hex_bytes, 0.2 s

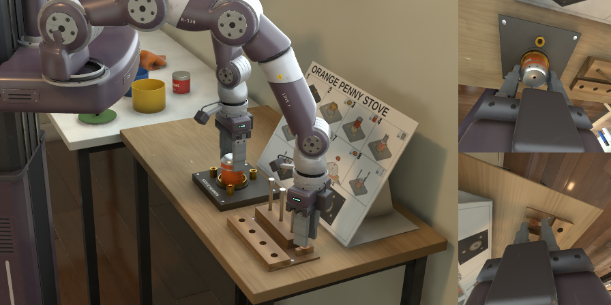R 169 826 1308, -1 100 0, -58 -1 -82, 28. L 19 796 1591, 1 100 -1, 43 -1 -90, 57. Base. Camera 877, 1 44 90, 100 -1 0

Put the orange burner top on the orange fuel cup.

800800800800800800B2F8037F98008008008003AC800800800
